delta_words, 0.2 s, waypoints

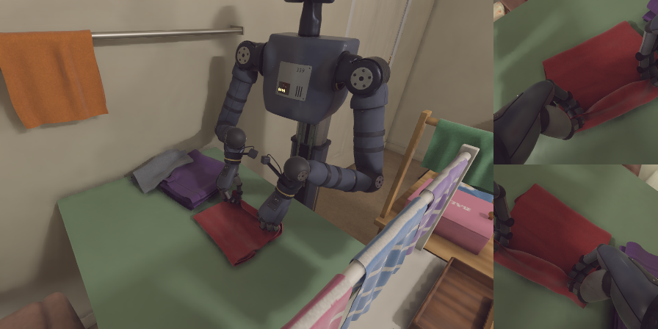R -16 597 730, 38 92 7, -69 34 -64, 2, tips 16 40 123, 21 58 125, 4 57 125, -13 52 122, -28 53 109. L 87 596 620, 10 92 38, 69 -34 64, 1, tips 16 -39 123, 21 -55 125, 5 -55 124, -12 -52 121, -28 -53 110. Base. Camera 1441, 1 53 85, 100 -3 0

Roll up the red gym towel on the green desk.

R right 1 cw 1 open 3t499496501i500502500m500503501r500507500l501506500 L right 1 near 1 cw 1 open 4t499503500i500496500m499494501r500492500l500493500 B500500500
